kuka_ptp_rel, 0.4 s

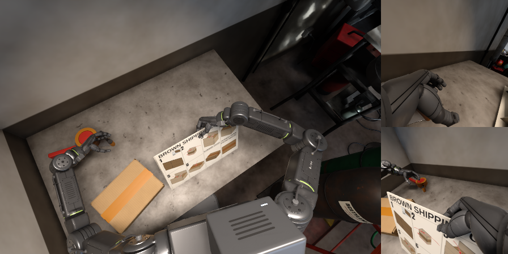R joints 57 52 -63 118 87 -60 52, 420 -62 1011, -49 51 -71, 86 41 -30, 0, tips 13 33 104, 17 43 105, 3 42 103, -10 39 102, -23 40 92. L joints 10 44 3 81 97 -68 -3, 507 332 917, -9 -79 -61, -99 10 3, 59, tips 13 -3 104, 18 -75 105, 3 -75 105, -10 -76 102, -23 -75 92. Torso joints 763. Base. Camera 193 108 1821, 31 -16 -94, -26 -96 8

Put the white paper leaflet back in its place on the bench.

R: PTP_REL {A1 0.47, A2 -3.33, A3 -0.72, A4 -4.98, A5 0.92, A6 -1.50, A7 -1.42}
L: PTP_REL {A1 0.34, A2 -0.08, A3 -0.20, A4 -0.41, A5 -0.06, A6 -0.08, A7 -0.11}
L: GRIP(60.0)
